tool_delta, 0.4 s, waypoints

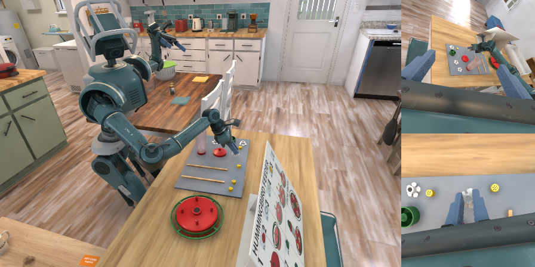R 132 650 893, 52 85 -3, -6 0 -100, 17. L -141 279 1337, 66 38 -65, -55 -34 -76, 110. Base. Camera 718, -2 53 85, 100 4 0

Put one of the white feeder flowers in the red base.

R458642456492499514483 L500501500 B500500500
